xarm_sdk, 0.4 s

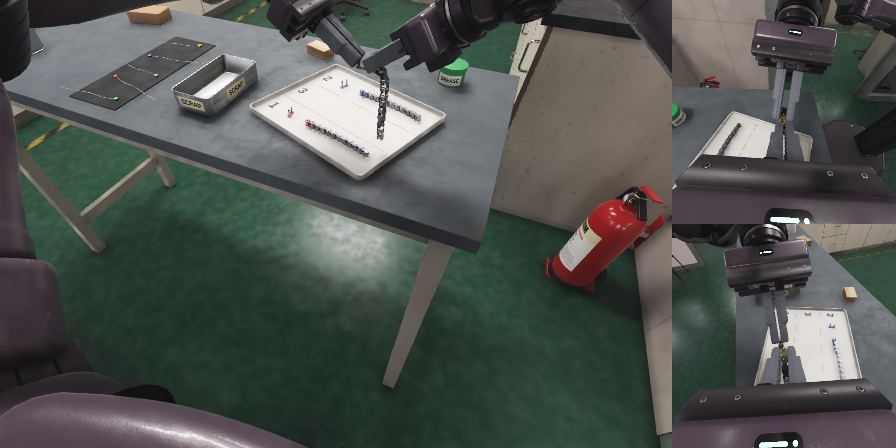R 614 191 975, 14 78 -61, 98 -17 0, 9. L 614 226 976, -8 -83 -56, -100 9 0, 3. Camera 127 34 1208, 59 27 -76, 41 -91 0
right.set_servo_cartesian([613.5, 191.3, 974.9, -179.9, -52.4, 80.0])
right.set_gripper_position(73)
left.set_servo_cartesian([614.5, 226.5, 976.3, 179.8, -56.1, -95.0])
left.set_gripper_position(19)

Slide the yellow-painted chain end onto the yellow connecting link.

right.set_servo_cartesian([613.4, 191.7, 975.1, -180.0, -52.3, 80.0])
right.set_gripper_position(188)
left.set_servo_cartesian([614.4, 226.6, 976.8, 179.8, -56.2, -95.0])
left.set_gripper_position(0)
